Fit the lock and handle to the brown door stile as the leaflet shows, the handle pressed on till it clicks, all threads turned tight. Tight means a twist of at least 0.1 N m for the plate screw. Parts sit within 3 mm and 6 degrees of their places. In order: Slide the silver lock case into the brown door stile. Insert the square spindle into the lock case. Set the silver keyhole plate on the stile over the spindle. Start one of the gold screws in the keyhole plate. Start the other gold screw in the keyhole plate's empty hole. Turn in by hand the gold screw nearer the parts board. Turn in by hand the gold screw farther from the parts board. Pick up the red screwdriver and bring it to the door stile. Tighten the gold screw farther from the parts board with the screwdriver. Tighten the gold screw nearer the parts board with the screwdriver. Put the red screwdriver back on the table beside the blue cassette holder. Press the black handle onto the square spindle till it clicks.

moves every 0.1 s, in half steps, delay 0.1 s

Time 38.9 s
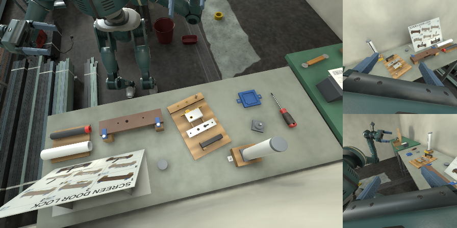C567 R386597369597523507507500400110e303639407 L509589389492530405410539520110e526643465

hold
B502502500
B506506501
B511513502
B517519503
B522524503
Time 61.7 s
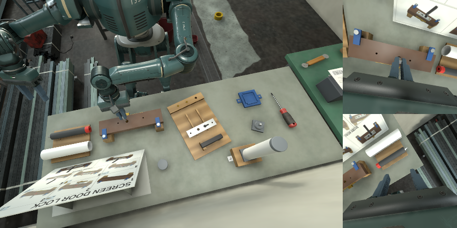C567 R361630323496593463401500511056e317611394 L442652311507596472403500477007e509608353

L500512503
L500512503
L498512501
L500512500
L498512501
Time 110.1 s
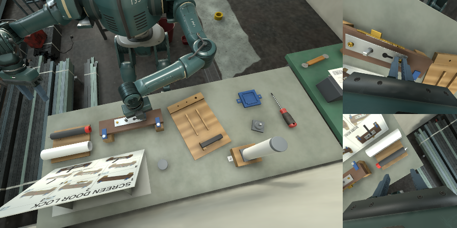C567 R361630323496593462401500511056e317612394 L461663316500600499599500516009e525606356

L500500500500618500500
L500500500500618500500
L500502500500610500500
L500502500500570500500
hold
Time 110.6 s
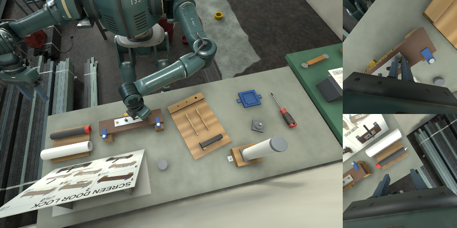C567 R361630323496593462401500511056e317611394 L461663316500600499570500429009e525605356

hold
hold
L500502500500500500510
L500502500500500500509
hold
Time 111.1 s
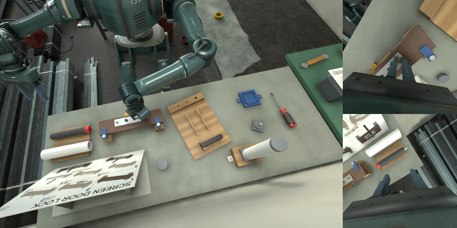C567 R361630323496593463401500511056e317611394 L461663316500600499569500428019e525605356

hold
L498500501500474500500
L498500501500428500500
L498500501500394500500
L500500500500384500500
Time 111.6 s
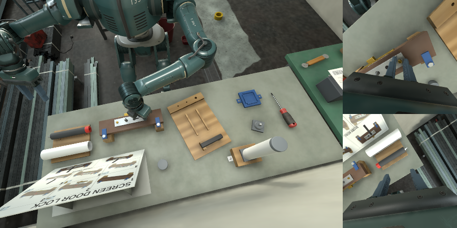C567 R361630323496593463401500511056e317612394 L461663316500600500594500466018e525605356

L500500500500384500500
L500500500499382498500
L500500500499380498500e496498498
L499500498500382500500
L499500498500384500500
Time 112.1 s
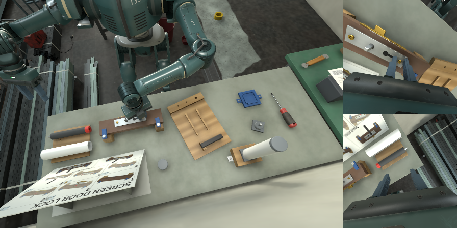C567 R361630323496593462401500511056e317611394 L461663316501600500573500568018e525606355

L500500500500384500500
L500500500500384500500
L500500500500382500500
L499500498500382500500
L499500498500382500500e500498500
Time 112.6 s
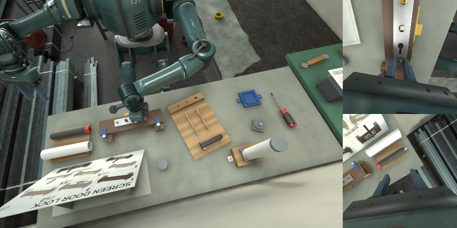C567 R361630323496593462401500511056e317611394 L461663316500600501472499596018e524607355

L500500500500384500500
L502500499500384500500
L502500499500382500500
L502500499500382500500
L501500502502382499500
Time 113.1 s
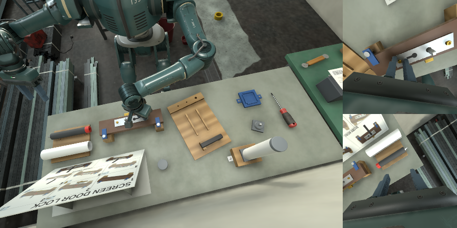C567 R361630323496593463401500511056e317611394 L461663316499600501402499519018e525607356

L501500502502384499500
L500500500499382498500
L500500500499382498500
L500500500500382500500
L501500502500382500500e503498500
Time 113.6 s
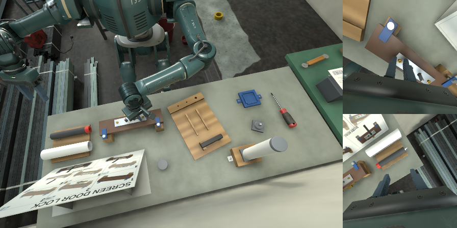C567 R361630323496593463401500511056e317611394 L461663316499600500430499429018e525608356

L501500502500382500500
L500500500500384500500
L500500500500410500500
L500500500501454502500
hold
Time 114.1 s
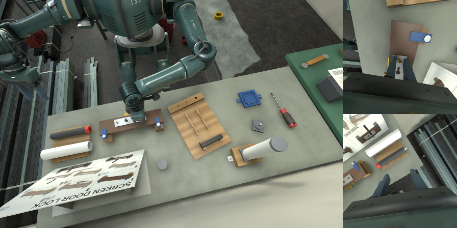C567 R361630323496593462401500511056e317612394 L461663316499600499518499402018e526609356

hold
hold
L500500500500500497481
hold
hold
L500500500500508500500
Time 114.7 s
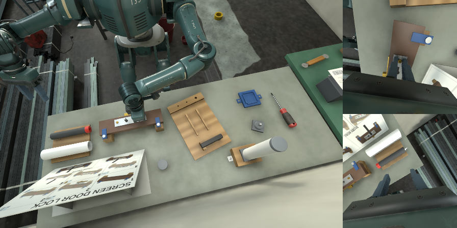C567 R361630323496593463401500511056e317612394 L461663316500600499519500402010e525608356

L500500500500550500500
L500500500500592500500
L500500500500612500500
L500500500500616500500
L500500500501618502500
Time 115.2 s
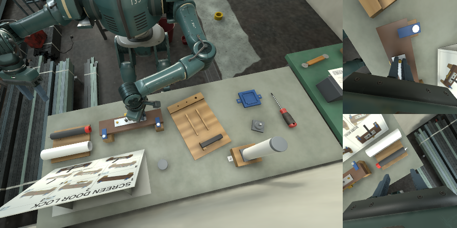C567 R361630323496593463401500511056e317612394 L461663316500600500463499407009e525608356

L500500500501618502500
L500500500500618500500
L500500500500618500500
L500500500500618500500
L500500500500618500500
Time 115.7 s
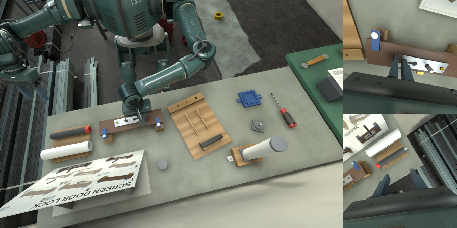C567 R361630323496593463401500511056e317612394 L461663316499600500400500491009e525607356

L500500500500618500500
L498500501500618500500
L498500501500616500500
L498500501500616500500
L498500501502618499500
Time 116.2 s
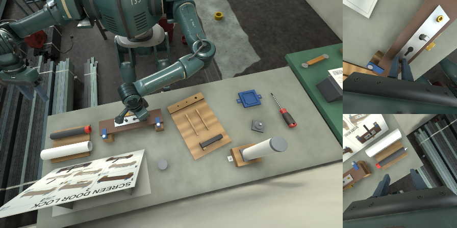C567 R361630323496593463401500511056e317612394 L461663316500600500456500590009e525606355

L498500501502618499500
L498500501502620499500
L498500501502620499500
L498500501503618500500
L498500501503616500500
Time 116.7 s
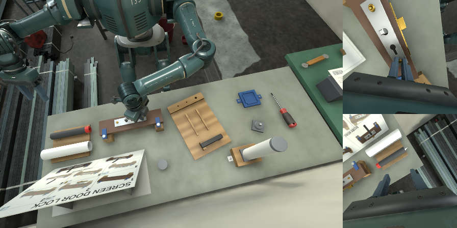C567 R361630323496593462401500511056e317612394 L461663316501600499560500580009e524606355

L498502501500616500500
L500502500500618500500
L500502500502618499500
L500502500502618499500
L500502500500618500500
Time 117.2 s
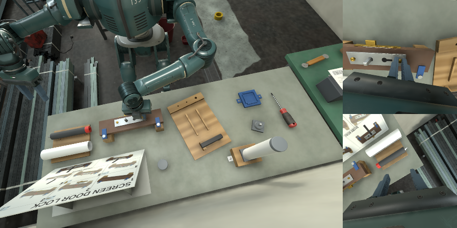C567 R361630323496593462401500511056e317612394 L461663316500600499599500484009e525605356

L500502500500610500500
L500502500500570500500
hold
hold
hold
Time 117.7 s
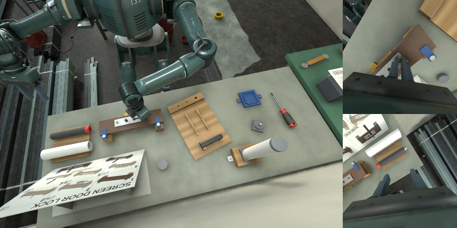C567 R361630323496593463401500511056e317612394 L461663316500600499569500428009e525605356

L500500500500500500513
hold
L500498500
L500498500500500500500
hold
hold
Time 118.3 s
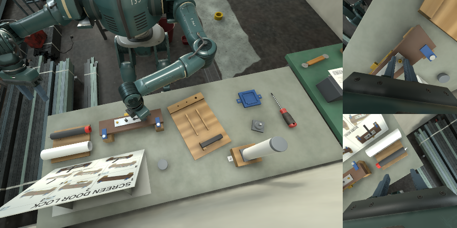C567 R361630323496593463401500511056e317612394 L461662316500600499569500428022e525605356

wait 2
L500488500500480500496
L500474500500458500500
L497466500500430500500
L494468500500408500500
L487474498500396500500
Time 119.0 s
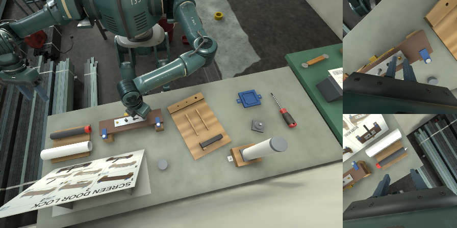C567 R361630323496593462401500511056e317612394 L461657316500600499591500459018e525602355

L482478494500394500500
L476484494500392500500e476486494
L476488494500392500500e478486496
L476492494500392500500
L476496494500392500500
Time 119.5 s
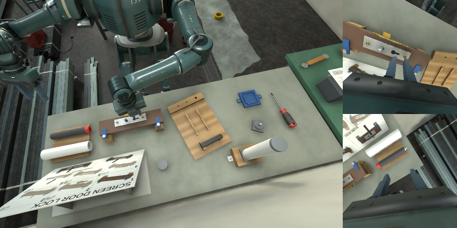C567 R361630323496593462401500511056e317612394 L455652315500600500584500555018e519599354

L475498495498392501500
L476498494498394501500
L476498494500392500500
L478500496500392500500
L478500496500394500500
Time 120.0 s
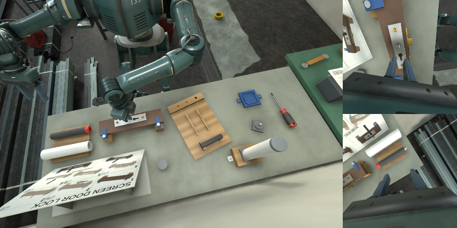C567 R361630323496593463401500511056e317612394 L449651313500600500499500600018e512599353

L478500496500392500500
L478500496499392498500
L478502496499394498500
L478500493498392501500
L476500494498392501500
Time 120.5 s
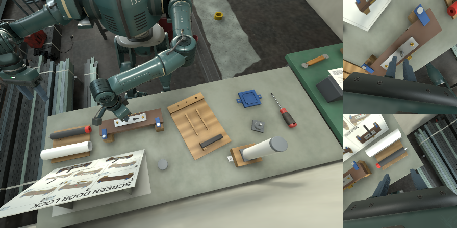C567 R361630323496593462401500511056e317612394 L443652312500600500415500552018e505598352

L476500494500394500500
L476500494500394500500
L476502494499394498500
L476504494499392498500
L476510497500392500500
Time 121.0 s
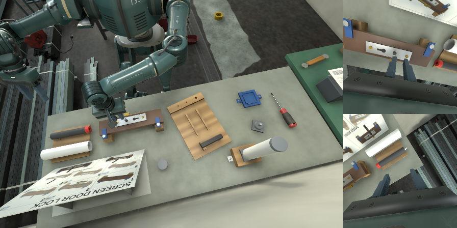C567 R361630323496593463401500511056e317612394 L436652310501600500410500457018e497598352

L479516497500392500500
L485522495499392498500
L489526496499396498500
L494530500498404501500
L497528500498418501500
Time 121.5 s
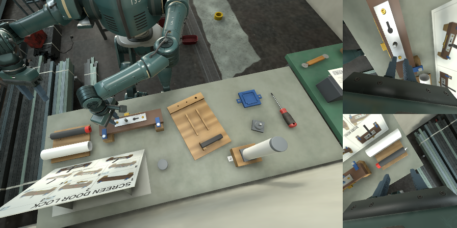C567 R361630323496593463401500511056e317612394 L432657309501600500487500401018e493601353

L500526500500444500500
L500522500500470500500
L500512500500488500500
hold
hold
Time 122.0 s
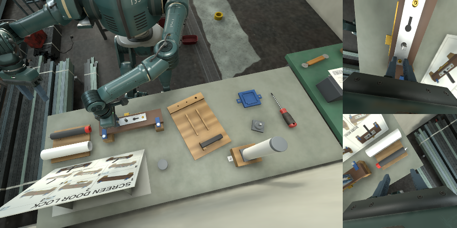C567 R361630323496593463401500511056e317612394 L432663309500600500523500403018e493603353

L501500502500500500482
L500500503
hold
L498500501500508500500
L500500500500548500500
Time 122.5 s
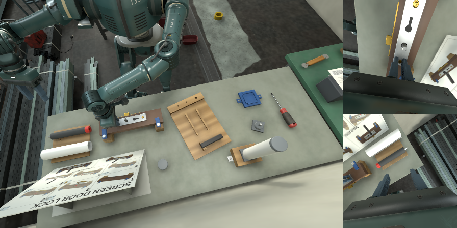C567 R361630323496593463401500511056e317612394 L432663309500600500523500403010e493603353

L500500500500592500500
L500500500500614500500
L500500500500616500500
L498500501500616500500
L498500501500618500500
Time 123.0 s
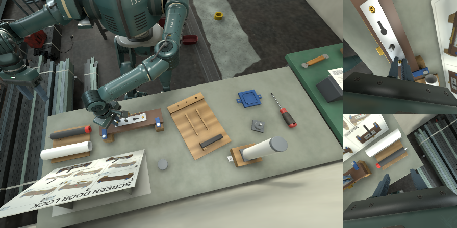C567 R361630323496593463401500511056e317612394 L432663309500600499439500421010e493603353

L498500501500618500500
L498500501500618500500
L498500501500618500500
L498500501500618500500
L498500501501616502500
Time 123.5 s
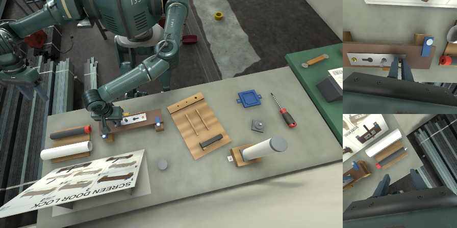C567 R361630323496593463401500511056e317612394 L432663309500600499402500519010e493603353

L498500501501618502500
L498500501500618500500
L498500501500618500500
L498500501501618502500
L498500501501618502500
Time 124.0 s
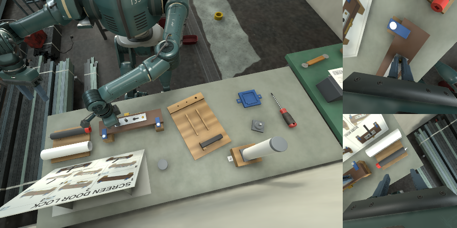C567 R361630323496593463401500511056e317612394 L432663309499600499461501592010e493604353

L498500501500616500500
L498500501500618500500
L498500501501618502500
L500500500501618502500
L500500500501616502500
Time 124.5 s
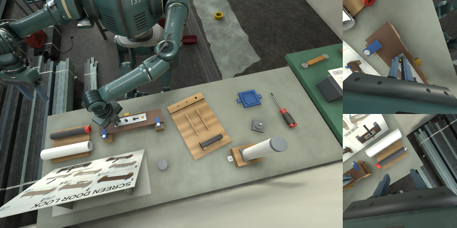C567 R361630323496593463401500511056e317612394 L432663309499600500572501569010e493604353

L500500500500618500500
L500500500500618500500
L500500500500618500500
L500500500500618500500
L500500500500608500500
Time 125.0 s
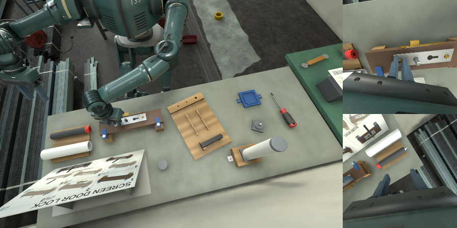C567 R361630323496593462401500511056e317612394 L432663309500600500595500467010e493604353

L500500500502568499500
L498500501502526499500
hold
hold
L498500501500500500510
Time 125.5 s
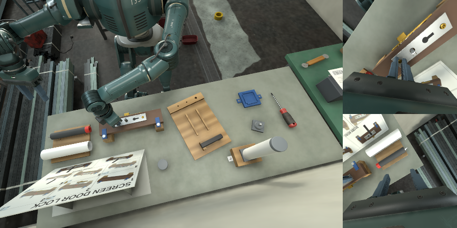C567 R361630323496593463401500511056e317612394 L432663309500600500573500432010e492604353

L500500500500500500508
hold
hold
L500500500500492500500
L500500500500452500500
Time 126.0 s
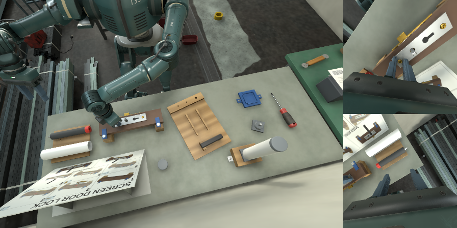C567 R361630323496593463401500511056e317612394 L432663309500600500574500432018e492604353

L500500500500408500500
L500500500500386500500
L500500500500382500500
L500500500500382500500
L500500500500382500500
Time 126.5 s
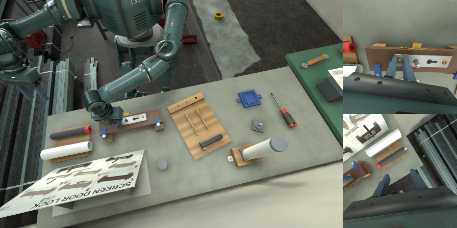C567 R361630323496593462401500511056e317612394 L432663309500600501597500526018e493604353

L500500500500382500500
L500500500500382500500
L500500500500382500500
L500500500500384500500
L502500499500384500500
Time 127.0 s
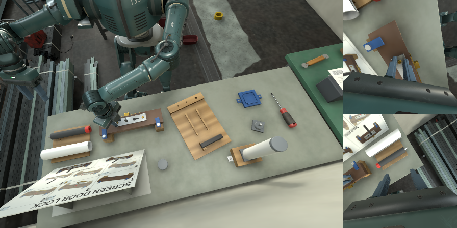C567 R361630323496593463401500511056e317612394 L432663309499600500521500598018e493604353

L502500499500382500500
L500500500500382500500
L500500500500382500500
L500500500500382500500
L500500500500382500500
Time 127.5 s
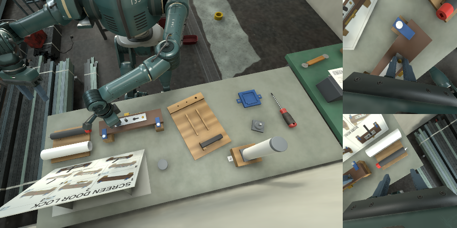C567 R361630323496593463401500511056e317612394 L432663309499600499422500563018e494603353

L500500500500382500500
L500500500500384500500
L500500500500382500500
L500500500502382499500
L500500500502382499500
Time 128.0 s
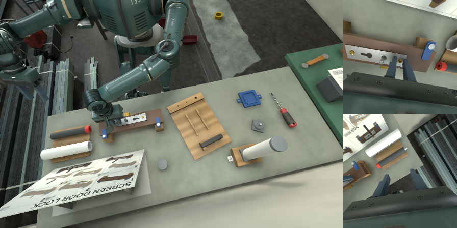C567 R361630323496593462401500511056e317612394 L432663309500600499408500460018e493603353

L500500500500382500500
L500500500500382500500
L500500500500382500500
L500500500500382500500
L500500500500392500500
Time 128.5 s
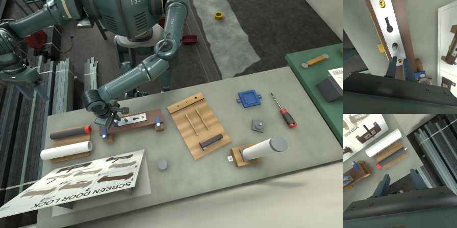C567 R361630323496593462401500511056e317612394 L432663309500600500494500400018e493603353

L500500500500430500500
hold
hold
hold
L500498500500500500482
hold
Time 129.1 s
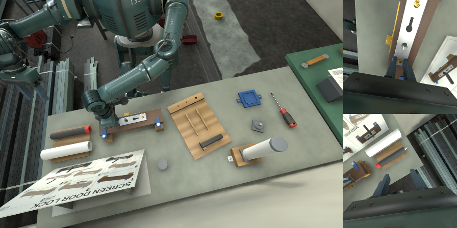C567 R361630323496593463401500511056e317612394 L432663309500600500525500403018e493603353

hold
L501500502502510499500
L500500500500550500500
L500500500501592502500
L500500500501614502500
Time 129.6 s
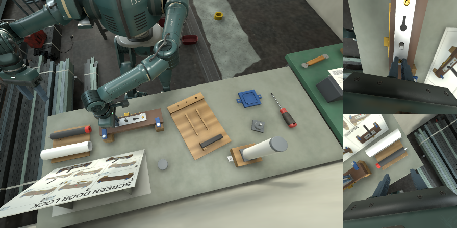C567 R361630323496593462401500511056e317612394 L432662309500600500490500401009e493603353

L500500500500616500500
L500500500500618500500
L500500500500618500500
L500500500498618501500
L500500500498616501500
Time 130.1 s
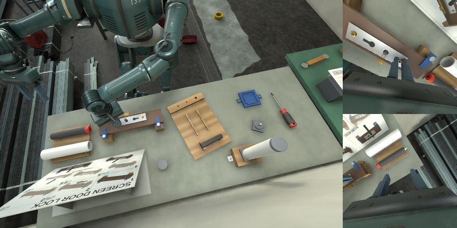C567 R361630323496593463401500511056e317612394 L432662309500600499407500463009e493603353

L500500500500618500500
L500500500500618500500
L500500500500616500500
L500500500500616500500
L500500500501618502500
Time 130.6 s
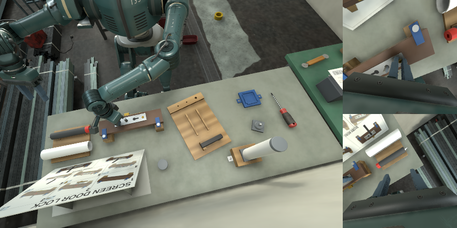C567 R361630323496593463401500511056e317612394 L432663309499600499425500566009e493603353

L498500501501618502500
L498500501500618500500
L498500501498618501500
L498500501501616502500
L498500501501616502500
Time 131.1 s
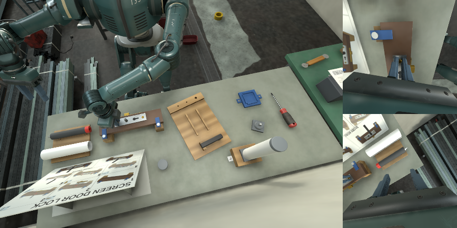C567 R361630323496593463401500511056e317612394 L432663309499600500524500597009e493604353

L498500501500618500500
L498500501500618500500
L498500501500618500500
L498500501501618502500
L498500501501618502500
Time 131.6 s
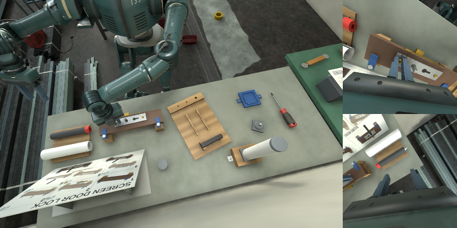C567 R361630323496593463401500511056e317612394 L432663309500600500594500533009e493604353

L498500501501618502500
L500500503500618500500
L501500502500610500500
L501500502500570500500
hold
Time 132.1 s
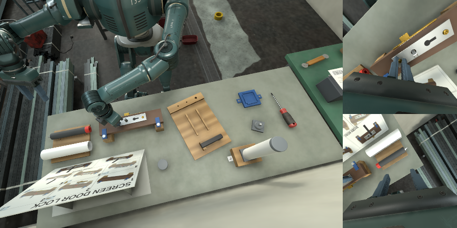C567 R361630323496593463401500511056e317612394 L432663309500600500575500434009e493604353

L498500501500504500500
hold
hold
L501500502501500502510
L501500502501500502509
L500500500
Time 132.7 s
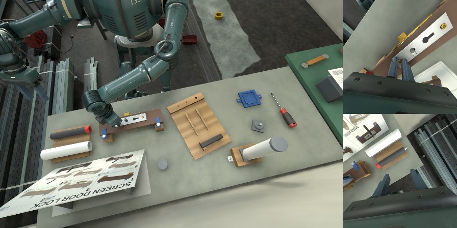C567 R361630323496593463401500511056e317612394 L432663309500600501574501432016e493604353

hold
L500500500500490500500
L500500500500450500500
L500500500499408498500
L500500500502386499500
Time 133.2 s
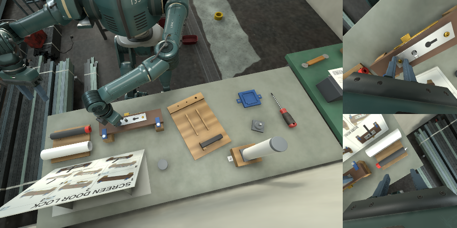C567 R361630323496593463401500511056e317612394 L432663309500600501593500463018e493604353

L500500500500384500500
L500500500500382500500
L500500500500382500500
L502500499500382500500
L502500499500382500500
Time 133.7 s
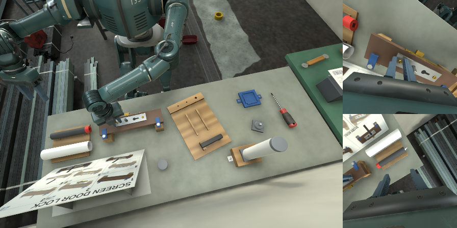C567 R361630323496593463401500511056e317612394 L432663309499600500576501565018e493604353

L500500500502382499500
L500500500502382499500
L500500500500382500500
L500500500500382500500
L500500500500384500500
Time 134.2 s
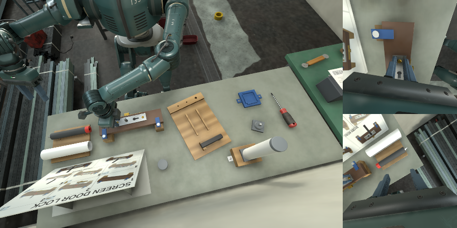C567 R361630323496593462401500511056e317612394 L432663309499600500476500597018e494604353

L500500500500382500500
L502500499500382500500
L502500499500382500500
L500500500502384499500
L500500500502382499500
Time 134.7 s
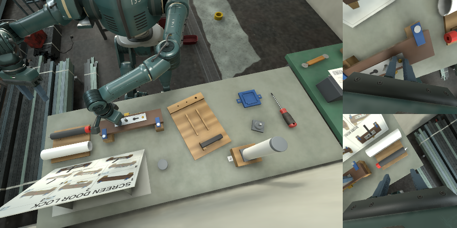C567 R361630323496593462401500511056e317612394 L432663309499600499403499523018e494603353

L500500500499384498500
L500500500499382498500
L498500501500382500500
L500500500500382500500
L500500500500382500500
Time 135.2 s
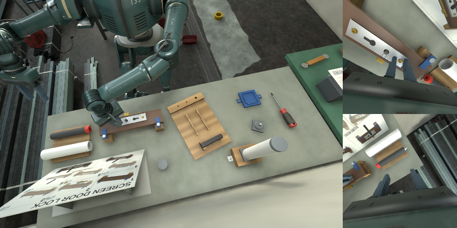C567 R361630323496593462401500511056e317612394 L432663309500600499427500431018e493603353

L500500500500384500500
L500500500500384500500
L500500500500390500500
L500500500500430500500
hold
